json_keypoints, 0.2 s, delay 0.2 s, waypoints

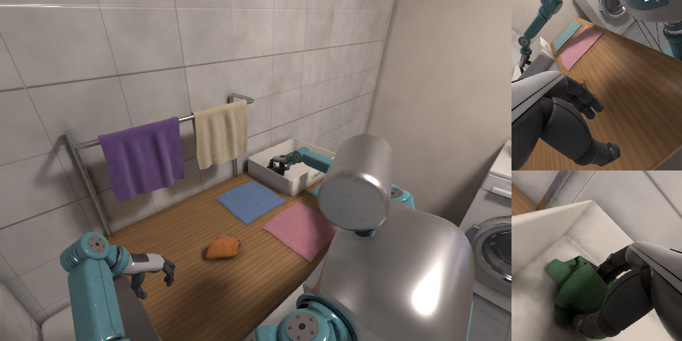R 743 -518 32, 27 -4 -96, 95 -14 27, 53, tips 15 13 124, 21 80 125, 4 84 125. L 517 318 143, 0 1 -100, 18 98 1, 50, tips 15 -14 124, 21 -79 126, 4 -79 125. Base. Camera 30 456 762, 57 -64 -51, -75 -66 -1
{"right": {"points": [711.1, -513.4, 147.0, 708.5, -512.9, 21.5, 778.5, -523.1, 41.6], "thumb": [15.1, 13.2, 123.9], "index": [21.1, 79.6, 125.0], "middle": [4.3, 83.8, 125.1]}, "left": {"points": [517.6, 317.0, 262.7, 523.4, 352.1, 142.9, 510.9, 283.3, 142.5], "thumb": [14.9, -14.2, 124.3], "index": [21.4, -79.3, 125.5], "middle": [3.7, -79.0, 125.3]}, "base": [0.0, 0.0, 0.000]}

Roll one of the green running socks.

{"right": {"points": [714.5, -514.1, 145.4, 716.7, -514.0, 21.6, 775.1, -522.5, 37.8], "thumb": [15.1, 18.9, 123.9], "index": [21.1, 73.4, 125.0], "middle": [4.3, 75.8, 125.1]}, "left": {"points": [517.7, 317.1, 262.7, 523.7, 352.7, 142.9, 510.9, 282.9, 142.5], "thumb": [14.8, -13.9, 124.3], "index": [21.3, -80.1, 124.9]}, "base": [0.3, 0.3, 0.000]}
